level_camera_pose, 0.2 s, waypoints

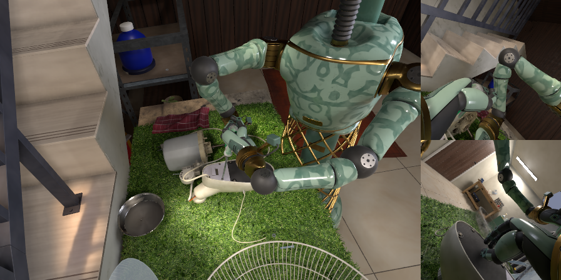R 66 638 508, 6 86 -50, 41 -48 -78, 8, tips 12 29 104, 18 50 105, 4 50 105. L 35 455 516, 31 13 94, 94 9 -32, 0, tips 30 -58 87, 17 -34 57, 5 -34 56. Camera 740, -7 71 71, 100 10 0
R517659377506586450541452422008t500500500i500500500m500500500 L509614379531513594594509468000t500500500i500500500m500500500

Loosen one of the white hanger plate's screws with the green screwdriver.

R516661377506586450541452422029t497480502i500499500m500499500 L505615380506507600599509493000t498497498i501499496m500497498
